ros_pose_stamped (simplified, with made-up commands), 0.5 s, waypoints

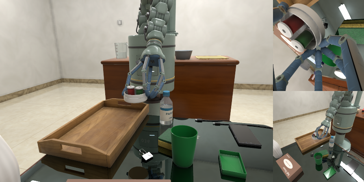R 521 97 181, 61 3 -79, -3 100 1, 66, tips 0 -96 190, 9 -3 192, 6 9 192, -6 9 192, -11 -3 191. Camera 1115 230 365, -92 -28 -27, -28 96 -3
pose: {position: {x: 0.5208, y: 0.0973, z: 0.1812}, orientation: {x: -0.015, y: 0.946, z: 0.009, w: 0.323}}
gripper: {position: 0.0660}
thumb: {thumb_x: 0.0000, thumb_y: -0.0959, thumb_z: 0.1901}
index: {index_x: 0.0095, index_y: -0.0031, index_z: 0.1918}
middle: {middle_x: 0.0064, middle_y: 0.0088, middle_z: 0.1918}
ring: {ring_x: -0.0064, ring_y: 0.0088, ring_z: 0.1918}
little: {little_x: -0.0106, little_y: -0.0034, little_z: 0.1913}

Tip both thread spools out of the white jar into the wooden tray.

pose: {position: {x: 0.5580, y: 0.0056, z: 0.1271}, orientation: {x: 0.087, y: 0.941, z: -0.023, w: 0.326}}
gripper: {position: 0.0515}
thumb: {thumb_x: 0.0000, thumb_y: -0.0715, thumb_z: 0.1951}
index: {index_x: 0.0141, index_y: -0.0050, index_z: 0.1934}
middle: {middle_x: 0.0064, middle_y: 0.0084, middle_z: 0.1910}
ring: {ring_x: -0.0064, ring_y: 0.0084, ring_z: 0.1910}
little: {little_x: -0.0111, little_y: -0.0033, little_z: 0.1913}
